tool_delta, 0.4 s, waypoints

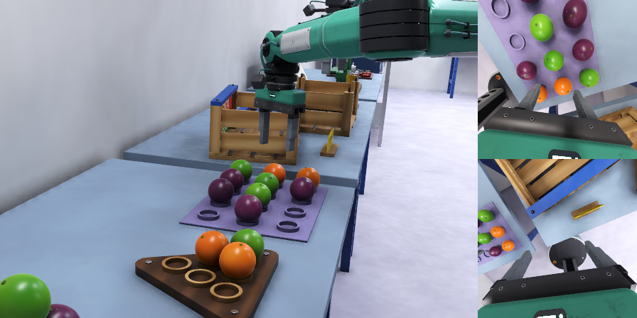R 258 149 1486, 0 100 0, 49 0 87, 110. L 98 294 1222, 0 100 0, -70 0 71, 68. Camera 415, 1 27 96, 100 -4 0

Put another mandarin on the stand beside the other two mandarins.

R500500500500500500500 L474518535500500500500
